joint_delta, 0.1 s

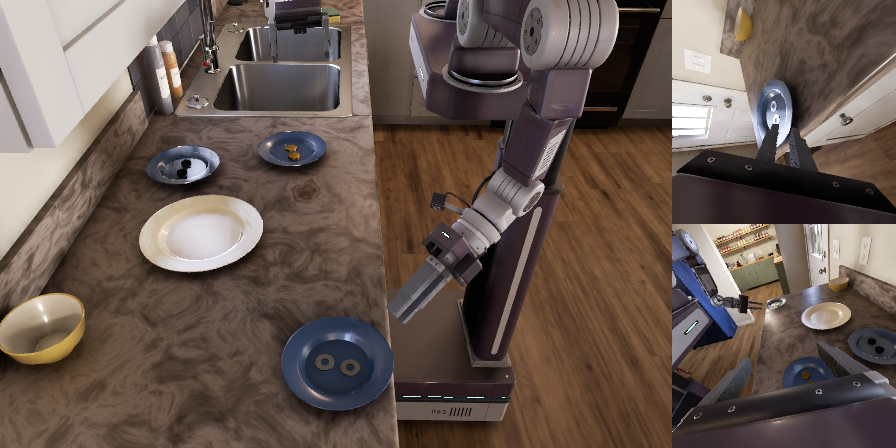R joints 17 50 99 57 77 33, 418 -73 230, -9 88 -47, 100 7 -7, 110. L joints 93 70 123 128 63 -103, 224 564 58, 68 46 -57, -47 -32 -82, 20. Torso joints 839. Camera 317 1109 665, 1 -78 -62, -100 -2 0

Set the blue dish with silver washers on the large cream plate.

R500500501500500500500 L521574451475570479500
